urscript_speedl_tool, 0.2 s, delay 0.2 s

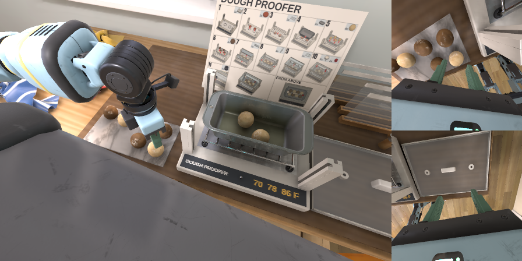R 509 287 64, 2 100 10, 97 0 -23, 66. L -113 401 246, 0 100 -1, 52 -1 -85, 46. Base. Head 24 57. Camera 502, 0 84 55, 100 0 0

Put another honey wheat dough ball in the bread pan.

speedl(in_tool([0.000, 0.000, 0.000, 0.00, 0.00, 0.00]), a=5) # right
rq_move(103) # right
speedl(in_tool([0.000, 0.000, 0.000, 0.00, 0.00, 0.00]), a=5) # left
rq_move(149) # left
set_base([0.000, 0.000, 0.00])
set_head([0.00, 0.00])
